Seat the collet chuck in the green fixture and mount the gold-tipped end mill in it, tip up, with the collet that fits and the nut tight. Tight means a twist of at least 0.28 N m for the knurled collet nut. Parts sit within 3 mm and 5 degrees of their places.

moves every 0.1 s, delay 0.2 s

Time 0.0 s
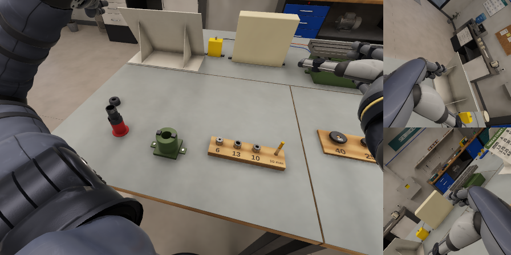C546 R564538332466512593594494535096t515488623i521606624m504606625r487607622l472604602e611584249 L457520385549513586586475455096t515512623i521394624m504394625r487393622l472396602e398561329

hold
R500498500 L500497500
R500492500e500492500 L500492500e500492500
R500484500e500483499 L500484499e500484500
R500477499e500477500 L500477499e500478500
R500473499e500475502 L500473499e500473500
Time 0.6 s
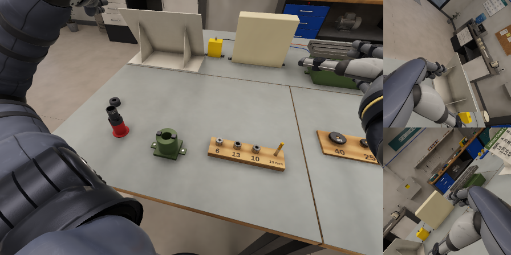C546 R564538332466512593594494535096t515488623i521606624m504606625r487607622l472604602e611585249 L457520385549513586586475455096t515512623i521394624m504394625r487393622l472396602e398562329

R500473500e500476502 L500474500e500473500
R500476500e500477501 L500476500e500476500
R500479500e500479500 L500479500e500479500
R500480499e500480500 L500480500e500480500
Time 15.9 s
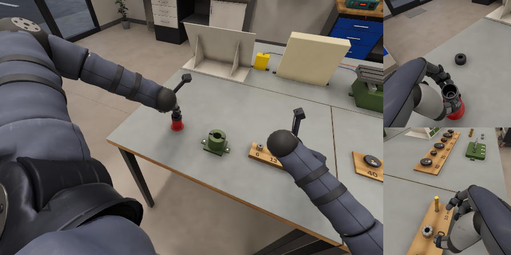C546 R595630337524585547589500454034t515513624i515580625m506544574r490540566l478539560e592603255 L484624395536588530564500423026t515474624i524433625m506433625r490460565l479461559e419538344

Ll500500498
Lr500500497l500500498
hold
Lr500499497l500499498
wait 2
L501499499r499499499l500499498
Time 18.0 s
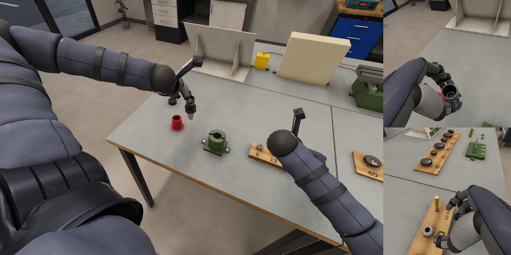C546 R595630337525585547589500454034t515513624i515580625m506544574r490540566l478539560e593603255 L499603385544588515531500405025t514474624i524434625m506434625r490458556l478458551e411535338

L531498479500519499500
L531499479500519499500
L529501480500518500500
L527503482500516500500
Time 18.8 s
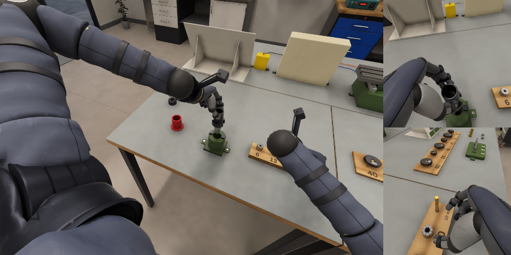C546 R594630337524585547589500454034t515513624i515580625m506544574r490540566l478539560e592603255 L524604368546588490478500402025t515474624i524434625m506434625r490458556l478458551e424527344

hold
hold
L499504500500498500500
L499511500500496501500
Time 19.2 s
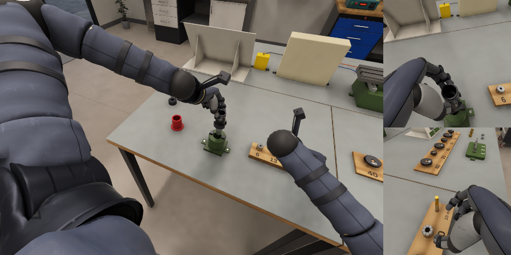C546 R595630337525585547589500454034t515513624i515580625m506544574r490540566l478539560e593603255 L526605367545589489475500403025t515474624i524434625m506434625r490458556l478458551e426527344

L499517500
L499519500
L499520499
L499518499
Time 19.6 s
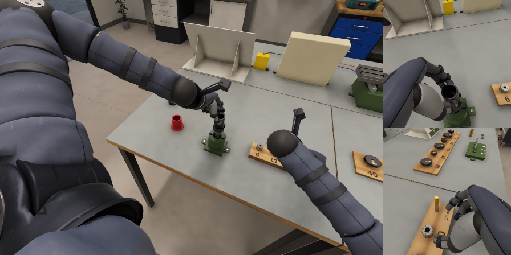C546 R595630337525585547589500454034t515513624i515580625m506544574r490540566l478539560e592603255 L525610367544589490479500402025t515474624i524434625m506434625r490458556l478458551e428529346

L500513500
L500508500
L500506499
L499505498
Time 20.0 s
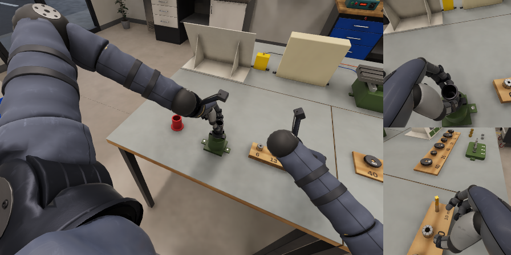C546 R595630337525585547589500454034t515513624i515580625m506544574r490540566l478539560e593603255 L525618367544589490479500402025t515474624i524434625m506434625r490458556l478458551e430534348

L500502499
hold
hold
R500502503t500506500i500495500 L500500499t502489498i499505499m500505499
R500505506 Lt500501500i500501500m500501500
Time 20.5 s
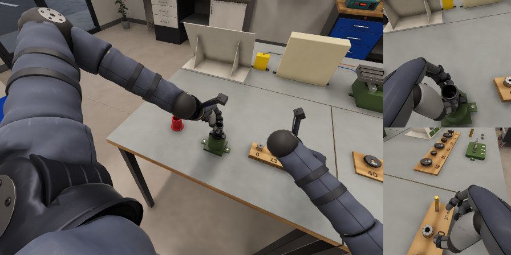C546 R595630337525585547589500454034t515513624i515580625m506544574r490540566l478539560e593603255 L525621367545589490479500402025t515474624i524434625m506434625r490458556l478458551e430536349

R499507510 Lt500502500i500498500m500499500
R499508512t500504500i500496500 Lt500503500i500497500m500497500
R500510513t500503500i500496500 Lt500503500i500496500m500496500
R500512512t500503500i500496500 Lt500507500i500492500m500491500r500501502l500501501
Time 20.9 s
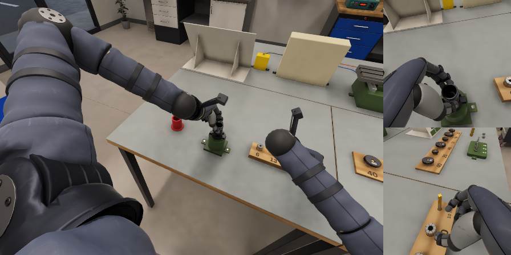C546 R594632340524585547589500454027t515518624i515576625m506544574r490540566l478539560e591603257 L525620368545589490479500402028t515476624i524433625m506433626r490458556l478458551e430536349

R501512510t500503500i500496500 Lt500510500i500489500m500488500r500503503l501503503
R502511507t500503500i500496500 Lr500502506l500502505
R502509503t500503500 Lr500501504
R501507501t499504500i499496500 Lr500500503l500500502
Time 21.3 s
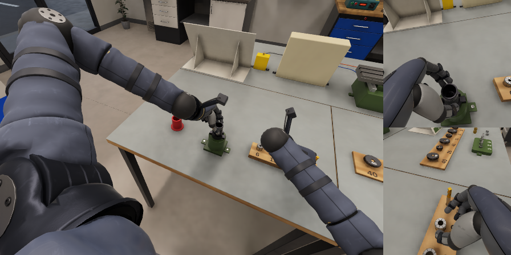C546 R594637345524585547589500454022t515521624i516572625m506544574r490540566l478539560e587603260 L525621367545589490479500402039t515480624i524427625m506427626r490458557l478459551e430536349

R500504500i499496500 Lr500500502l501500502
R500502500t500504500 Lr500500502
Rt500504500i500495500 Lr500500502
Rt500504500i500495500 Lr500500502l500500502
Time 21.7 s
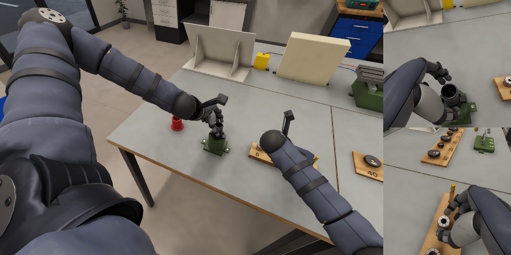C546 R595640346525585547589500454015t515525624i515568625m506544574r490540566l478539560e586603260 L525621367545589490479500402053t515487624i524420625m506419626r490460562l478461556e430536349

Rt500499500i500499500 Lr500500502
Rt501504499i501495499m500500499r500500499l501500499 Lr500500502l500500502
Rt501510497i502490497m500500497r500500497l501500497
Rt501515496i502487496
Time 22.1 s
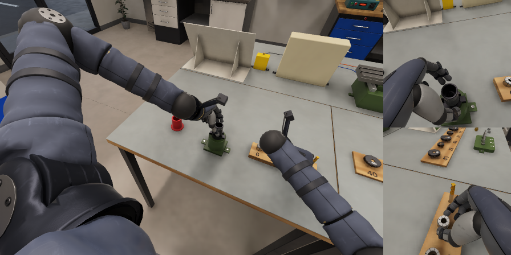C546 R595641346525585547589500454012t515527624i515565626m506544574r490540566l478539560e586604260 L525621367545589490479500402053t515487624i524420625m506419626r490460565l479461558e430536349

Rm500500497r500500497
Ri502487496m500500497r500500497l501500497 L500499500
R500498500t502514497m500500497 L500498500
R499488500500499500500m500500497r500500497 L500489500
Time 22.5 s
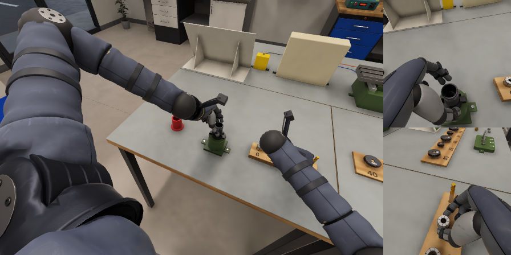C546 R595641346524585547589500454010t515529624i515564625m506544571r490540563l479539557e586604260 L525621367545589490479500402053t515487624i524420625m506419626r490460566l479461559e430536349

R497476500500496500500m500500497r500500497l500500498e509491502 L499480500
R490464502500490500500e514487501 L496473501503503500500e490483490
R483458504500485500500t501511497i501490497m500500497r500501497l500501498e514486501 L492470502506506501500e483485487
R474459507500482500500i500496499m500500497 L484471506510508501500e471493483
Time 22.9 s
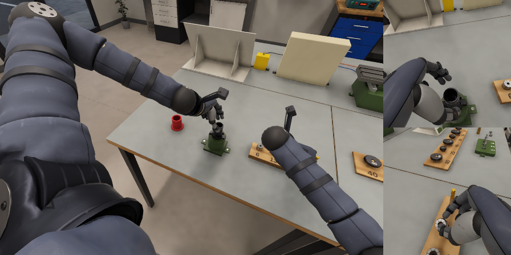C546 R594634347522585548591500458000t516538622i517555623m506544567r490540560l479539554e587602260 L525615368545589490478500402053t515487624i524420625m506419626r490460566l479461559e429533348

R468464509499482500500t498494503i498507504m500499508r500500507l500500507 L477475510512510501500e463502479
R477479507499488500500t499496503i499505504l500499507 L482486508508507501500e473504485
R491492503t499498502i499503502m500500508 L493495503e491503495
Rt500504500i501495500
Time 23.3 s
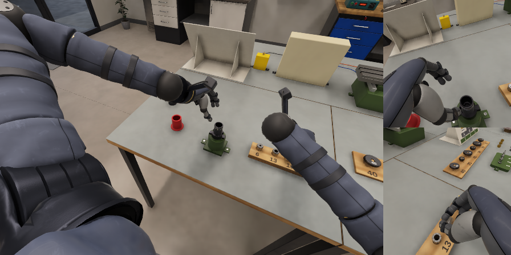C546 R582617350510585551598500481000t516538623i516556624m506543569r491540561l479539556e591596262 L518603371543590498467514407053t515487624i524420625m506419626r490460566l479461559e417530341

Rt500505500i501494500
Rt500505500
Rt500504500i500496499
Rt501504499i501493498
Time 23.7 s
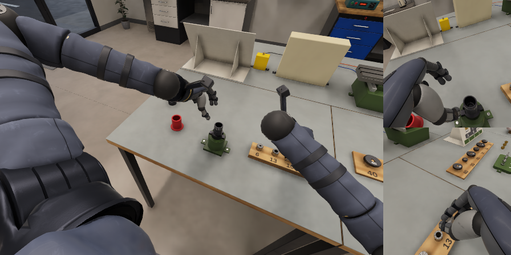C546 R581617350509585551599500483000t515540624i516554626m506543574r490540565l479539559e591595263 L517603371542591498466514407053t515487624i524420625m506419626r490460566l479461559e415531340

R500501500498498499500t500500499i500498499 L494498503502502500500
R502502500496495498500t500488500i499511501 L487496506505505501500
R502502499495492496500t500478500i498525501 L480495509508507501500e471520484
R501501499494491495500t500478500i498526500 L476495510509508501500e470520481
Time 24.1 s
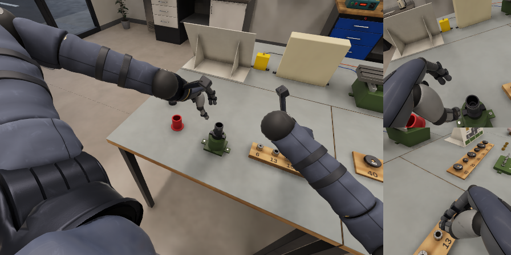C546 R582617350509586550599499485000t515539625i517551626m506543574r490540565l479539559e591595262 L515603372542591500464516408053t515487624i524420625m506419626r490460566l479461559e414531339

R502502499493491495500i499519498 L475495510509508500500e477505480
R503503500492490495500i500508498 L473494512511509501500e484488479
R504503499492489495500 L470494514512510502500
R504503499491487495500 L466494515513511502500
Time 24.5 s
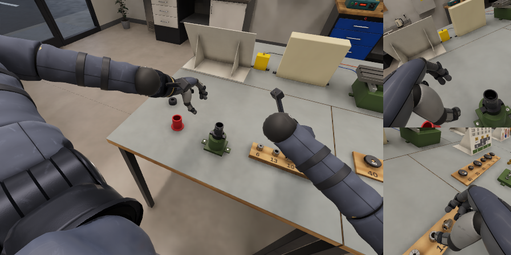C546 R583618350509590543600491498028t515517625i515577626m506544574r490540565l479539559e594593262 L506600377542591507453528416053t515487624i524420625m506419626r490460566l479461559e403537331

R503504499490486494500 L462495515513511501500
R501504500490486493500 L461498516513512501500
R500504501490486493500 L462502516513511502500
R501505501490486494500 L469506513511510502500
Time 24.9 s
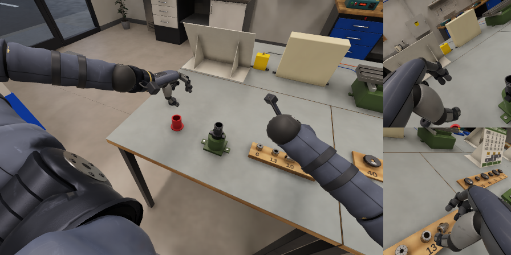C546 R584620349510594531597484519030t515516625i515578625m506544574r490540565l479539559e597590261 L490598384542589518440542432053t515487624i524420625m506419626r490460566l479461559e395532321

R502506500490486494500 L479507509508507501500
R502505500490486493500e506489500 L488506505505504501500
R501505500490486493500 L495503502
R501505500490486493500
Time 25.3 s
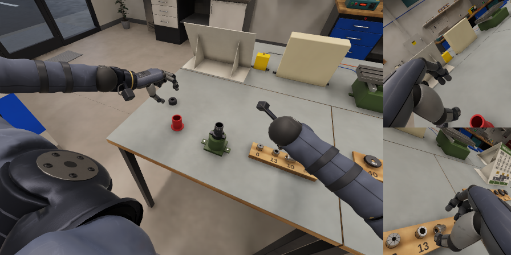C546 R585623349514597519588479542030t515516625i515578625m506544574r490540565l479539559e599588261 L479600389543587525431550447053t515487624i524420625m506419626r490460566l479461559e390538315

R500506500490486494500
R500505501490486494500
R500505501490486493500
R500506500490486493500
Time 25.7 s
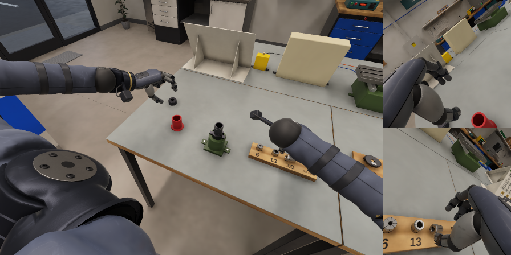C546 R585625349521598508575479562030t515516625i515578625m506544574r490540565l479539559e601584261 L478600390543587526430550448053t515487624i524420625m506419626r490460566l479461559e389540314

R499506500490486494500
R500506500490486494500
R500506500490486493500
R500506500490486493500e501491503
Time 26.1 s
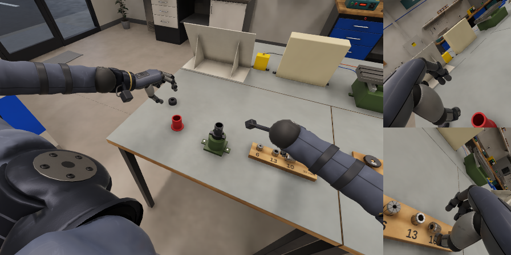C546 R585627349529596499561482578030t515516625i515578625m506544574r490540565l479539559e601582262 L478600390543587526431550448053t515487624i524420625m506419626r490460566l479461559e389540314

R499506501490486493500
R499506501490486494500
R499506500490487494500
R499504500492489495500
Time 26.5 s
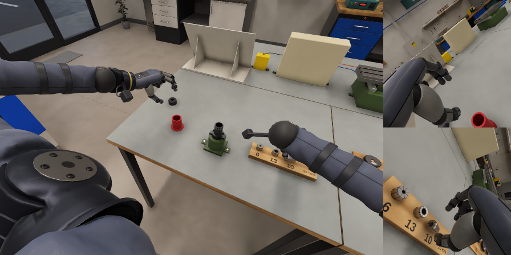C546 R585630349541591491539491592030t515516625i515578625m506544574r490540565l479539559e601578263 L478600390543587526431550448053t515487624i524420625m506419626r490460566l479461559e389540314

R499503500494492496500
R500502500497495498500
hold
hold
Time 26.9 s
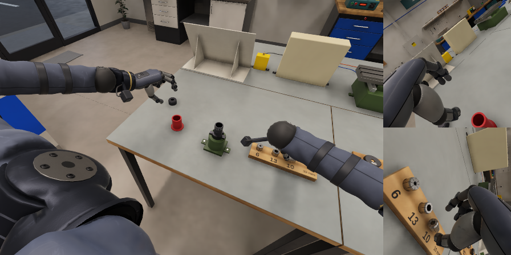C546 R585632349548587488526499597030t515516625i515578625m506544574r490540565l479539559e601577264 L478600390543587526431550448053t515487624i524420625m506419626r490460566l479461559e389540314

R500500499500500500500
hold
R501501499500501500500t500506500i500495500
R504504500500503500500
R506507500500505500500t500506500i500495500
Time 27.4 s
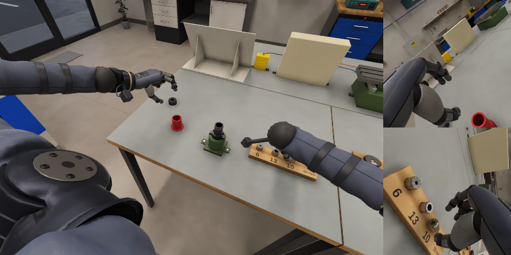C546 R585632349549586488524500597030t515516625i515578625m506544574r490540565l479539559e601577264 L478600390543587526431550448053t515487624i524420625m506419626r490460566l479461559e389540314

R508509499500506500500t500505500i500495500
R509511498500506500500t500504500i500495500
R508514498500504500500t500504500i500495500
R506514498t500505500i500494500
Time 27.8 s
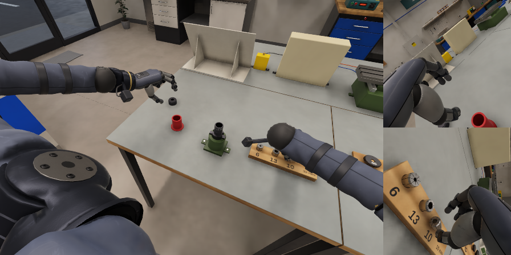C546 R588635348548586485531500595019t515523625i515572626m506543574r490540565l479539559e600578264 L478600390543587526431550448053t515487624i524420625m506419626r490460566l479461559e389540314

R504511499t500505500i500494500
R502508500t500505500i500494500
R500505500t500505500i500494500
Rt500503499i500496499
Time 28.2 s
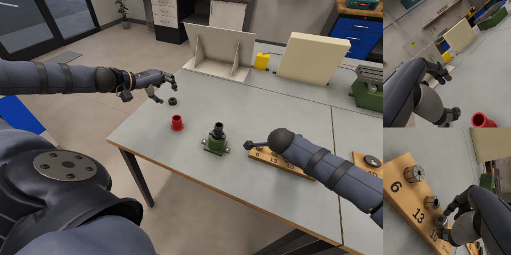C546 R590640348547586484533500594011t515528625i515565626m506543574r490540565l479539559e599581264 L478600390543587526431550448053t515487624i524420625m506419626r490460566l479461559e389540314

Rt501509497i501491497m500500498r500501498l500500498
Rt502514495i503486495m500500497r500500497l501500497
Rt502515495i503486495m500500497
Ri502485496m500500497r500500497l501501497
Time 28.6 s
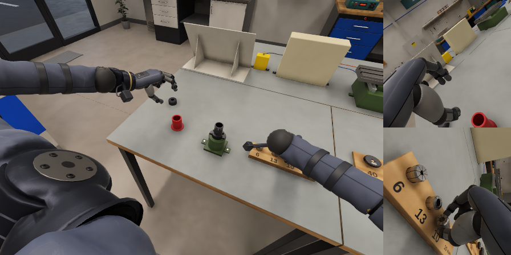C546 R590641348548586484533500594010t515529624i515564626m506544573r490540565l479539559e599582264 L478600390543587526431550448053t515487624i524420625m506419626r490460566l479461559e389540314

Rm500500497r500500497
Rt501514496m500500497l500500498
Rm500500497r500500497l500500498
hold
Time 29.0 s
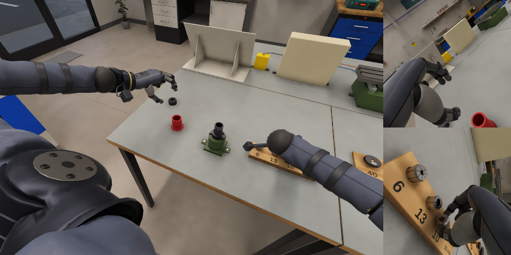C546 R590641348547586484533500594009t515530624i515564626m507544569r491540561l479540555e599582264 L478600390543587526431550448053t515487624i524420625m506419626r490460566l479461559e389540314

R500494499m500500497r499501497l500501498e501494503
R500483499e504488502
R499473500502501503500m500500497l500501498
R496468501505503509500
R491468502507504513500m500501498r500501499l500501499
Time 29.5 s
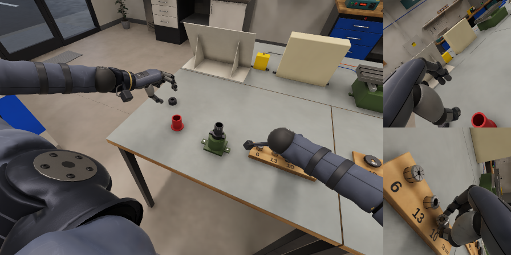C546 R590638347548586484533500594009t515530624i515564626m507544566r490541558l479540553e600579264 L478600390543587526431550448053t515487624i524420625m506419626r490460566l479461559e389539314

R487468504509504515500
R483470505509504516500
R479473505509505516500r500502499e504497497
R476477506509505516500e501499499
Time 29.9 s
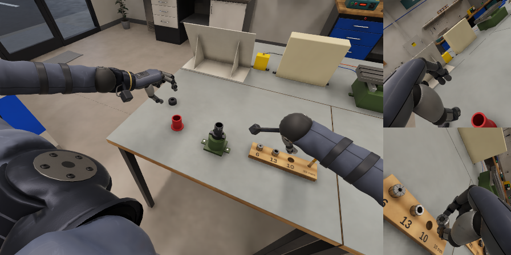C546 R586625349532594491538496592009t515530624i515564626m507545563r490541557l478541551e604576261 L478600390543587526431550448053t515487624i524420625m506419626r490460566l479461559e389540314

R473479507510504516500e499503500
R472482507510504516500e497506501
R471485507510505515500
R470488508509505515500
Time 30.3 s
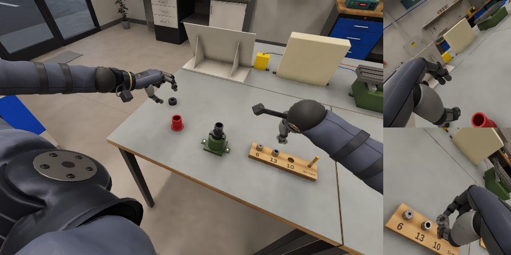C546 R577616351511599501544494589010t515530624i515564626m507545563r490543556l478542551e605576260 L478600390543587526431550448053t515487624i524420625m506419626r490460566l479461559e389540314

R469490508509504516500
R469491508510504516500
R469494508510504516500
R468496508510504516500e489516502
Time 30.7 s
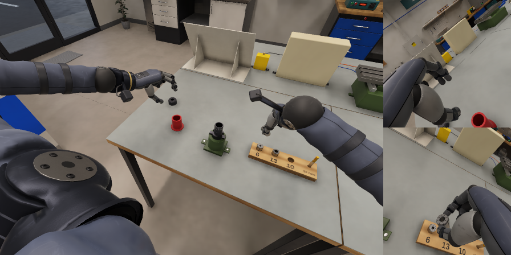C546 R561609356486597517553493585010t515530624i515564626m507545563r490543556l478542551e602581262 L478600390543587526431550448053t515487624i524420625m506419626r490460566l479461559e389540314

R468497508509504516500
R468499508509504516500
R467501508510505516500
R468503508510505515500
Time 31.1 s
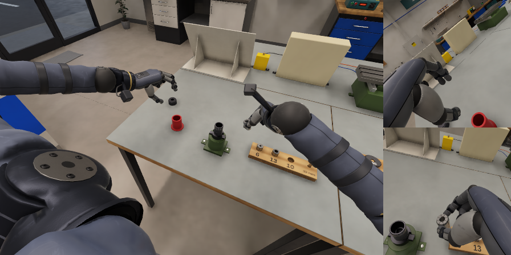C546 R547607360465588532559494580010t515530624i515564626m507545563r490543556l478542551e597588262 L478600390543587526431550448053t515487624i524420625m506419626r490460566l479461559e389540314

R469504508509504514500
R474505506508503512500e483519498
R481505504506503510500e488514498
R489504502504502506500
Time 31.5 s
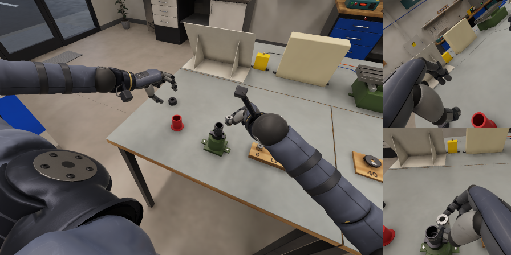C546 R533608364450573546565498576010t515530624i515564626m507545563r490543556l478542551e589598262 L478600390543587526431550448053t515487624i524420625m506419626r490460566l479461559e389540314

R496502501
hold
Ri503484495
hold
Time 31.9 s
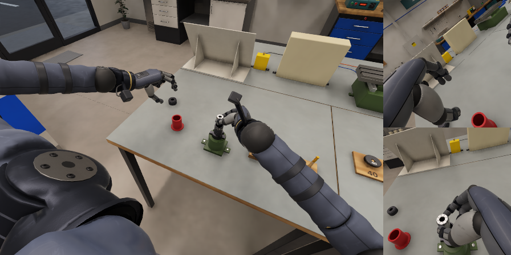C546 R527609366444565552568499574010t515530624i515564626m507545563r490543556l478542551e585602262 L478600390543587526431550448053t515487624i524420625m506419626r490460566l479461559e389539314

R501504499501500501500
R502511499
R501515499502500501500
R501513500
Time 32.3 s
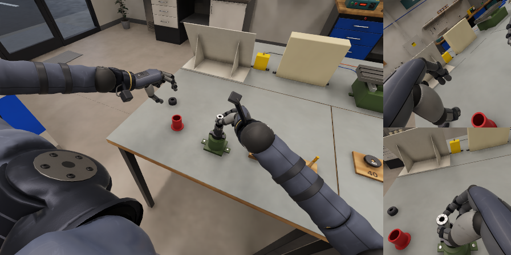C546 R527609366444564552568499574010t515530624i516564626m507545563r490543556l478542551e585603261 L478600390543587526431550448053t515487624i524420625m506419626r490460566l479461559e389539314

R501511500
R500509500
R500506500
hold
